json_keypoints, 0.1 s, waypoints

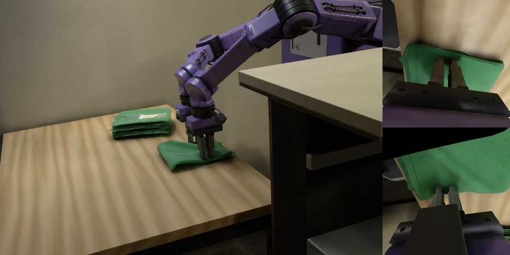R 518 -67 28, 0 0 -100, 100 1 0, 14. L 529 64 24, 0 0 -100, 100 1 0, 14. Base. Camera 958 1210 526, -30 -90 -32, -93 35 -8
{"right": {"points": [518.5, -66.8, 148.5, 501.2, -67.1, 28.5, 535.5, -66.9, 28.5]}, "left": {"points": [528.2, 63.8, 143.9, 545.7, 64.1, 24.0, 511.5, 63.8, 23.9]}, "base": [0.0, 0.0, 0.000]}

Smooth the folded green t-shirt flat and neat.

{"right": {"points": [515.6, -68.2, 147.3, 498.5, -68.4, 27.3, 532.8, -68.3, 27.3]}, "left": {"points": [528.1, 63.4, 143.6, 545.5, 63.8, 23.6, 511.3, 63.5, 23.6]}}
